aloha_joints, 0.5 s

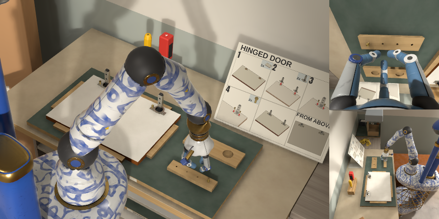R joints 50 26 26 126 -23 25 -76, 409 -175 77, 11 -3 -99, 36 93 1, 18, tips 0 -17 146, 15 8 147, -15 9 146. Torso joints 576. Base. Camera -597 -817 1411, 57 46 -68, 65 -76 4
[0.869, 0.455, 0.445, 2.206, -0.398, 0.435, -1.326, 0.13, 0.000, -0.017, 0.146, 0.015, 0.008, 0.147, -0.015, 0.009, 0.146, 0.576, 0.000, 0.000, 0.000]

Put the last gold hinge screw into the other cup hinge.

[0.937, 0.561, 0.434, 2.044, -0.393, 0.617, -1.439, 0.13, 0.000, -0.017, 0.146, 0.014, 0.007, 0.147, -0.015, 0.009, 0.146, 0.576, 0.000, 0.000, 0.000]
